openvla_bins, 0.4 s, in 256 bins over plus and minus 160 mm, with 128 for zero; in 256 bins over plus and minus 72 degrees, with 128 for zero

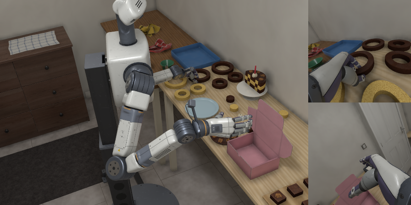R 312 53 1347, 63 -26 73, 77 12 -62, 96, tips 15 -12 123, 21 106 124, 4 106 125, -13 107 122, -28 104 102. L 282 -151 2304, 57 61 55, -26 77 -58, 10, tips 16 -29 124, 15 -65 126, 6 -44 74, -10 -40 66, -21 -39 59. Base. Camera 1271, -9 -81 -59

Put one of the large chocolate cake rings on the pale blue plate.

128 128 128 128 128 128 255 128 128 128 128 128 128 128 128 128 128 128 128 128 128 128 127 123 123 128 128 128 0 128 127 128 128 128 128 128 128 125 128 128 125 129 128 126 128 128 128
